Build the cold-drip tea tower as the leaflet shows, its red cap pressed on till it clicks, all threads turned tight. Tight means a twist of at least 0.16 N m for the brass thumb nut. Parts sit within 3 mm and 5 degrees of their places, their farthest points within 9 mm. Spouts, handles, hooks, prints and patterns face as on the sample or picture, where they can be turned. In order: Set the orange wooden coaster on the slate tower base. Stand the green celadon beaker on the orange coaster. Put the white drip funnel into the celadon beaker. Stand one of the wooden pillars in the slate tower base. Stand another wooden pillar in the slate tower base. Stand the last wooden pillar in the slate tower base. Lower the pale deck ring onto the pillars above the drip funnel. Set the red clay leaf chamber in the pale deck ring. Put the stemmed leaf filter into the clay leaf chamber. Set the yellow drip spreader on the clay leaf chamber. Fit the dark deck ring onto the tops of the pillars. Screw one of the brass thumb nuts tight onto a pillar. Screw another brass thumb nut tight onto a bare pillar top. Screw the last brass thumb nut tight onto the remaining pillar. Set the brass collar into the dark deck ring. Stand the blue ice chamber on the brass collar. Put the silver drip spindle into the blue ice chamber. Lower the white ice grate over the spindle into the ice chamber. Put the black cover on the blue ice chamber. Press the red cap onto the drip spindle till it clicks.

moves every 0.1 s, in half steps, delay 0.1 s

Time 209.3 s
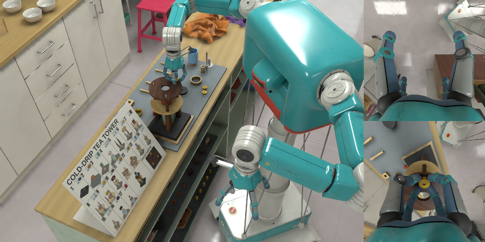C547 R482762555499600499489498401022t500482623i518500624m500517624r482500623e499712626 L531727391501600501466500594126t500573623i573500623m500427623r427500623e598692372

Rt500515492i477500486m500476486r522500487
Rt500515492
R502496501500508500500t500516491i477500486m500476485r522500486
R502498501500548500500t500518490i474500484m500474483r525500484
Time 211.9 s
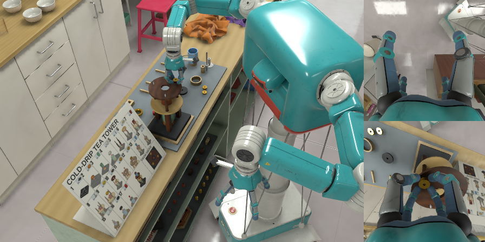C547 R482762555499600499420498440027t500479622i520500623m500519623r480500622e499713626 L531727391501600501466500594126t500573623i573500623m500427623r427500623e598692372

Rt500499501
R500494500i501500501
R500476500499498502500
R502454501
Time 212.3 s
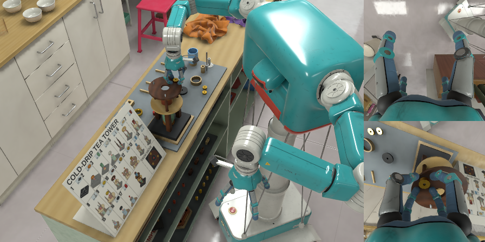C547 R482762555499600499420498440034t500476623i524500623m500524623r476500623e499713626 L531727391501600501466500594126t500573623i573500623m500427623r427500623e598692372

R506438507500492500500
R510438517500486500500
R522480535500470500500
R532532553500454500500
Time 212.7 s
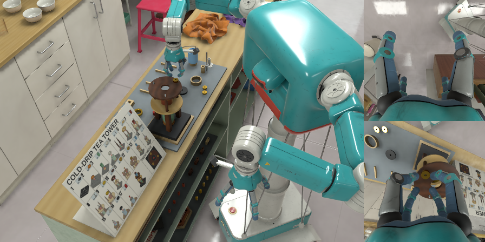C547 R482751557498600499424498435034t500476623i524500623m500524623r476500623e499707628 L531727391501600501466500594126t500573623i573500623m500427623r427500623e598692372

R540562565500446500500
R541566568500444500500
R541566566502442501500
R541566566502442501500
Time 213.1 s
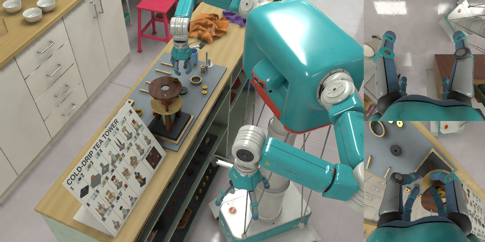C547 R490761569499600498453498412034t500476623i524500623m500524623r476500623e510706640 L531727392501600501466500594126t500573623i573500623m500427623r427500623e598692372

R543566567500442500500
R542566568500442500500
R541566568501442503500
R541566566502442501500
